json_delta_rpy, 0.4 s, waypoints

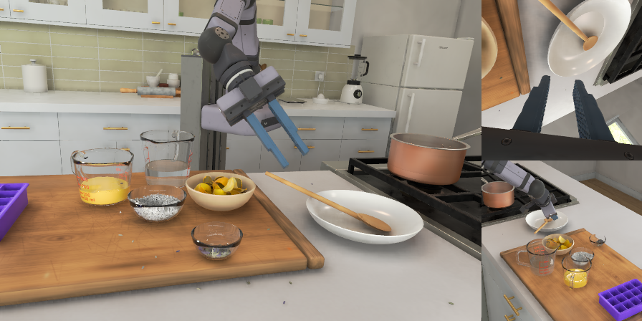R 414 -466 134, 72 -8 -69, 61 56 56, 34. Camera 630 -1089 303, -44 85 -27, 88 48 6

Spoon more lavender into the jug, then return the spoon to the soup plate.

{"arm": {"position": {"x": 3.3, "y": 30.6, "z": -10.2}, "rotation": {"roll": -13.8, "pitch": 8.9, "yaw": 18.8}}}
